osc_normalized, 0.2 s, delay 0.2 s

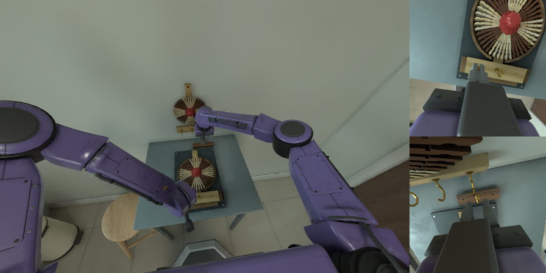R 651 -72 880, 25 0 -97, 1 -100 0, 26. L 345 46 870, 36 1 -93, 3 -100 0, 3. Base. Camera 129 -10 1461, 68 -9 -73, -13 -99 0

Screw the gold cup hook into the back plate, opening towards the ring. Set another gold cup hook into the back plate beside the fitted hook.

[0.000, 0.000, 0.000, 0.000, 0.000, 0.000, 0.45, 0.011, 0.002, -0.020, 0.000, 0.000, 0.000, 1.00, 0.000, 0.000, 0.000]
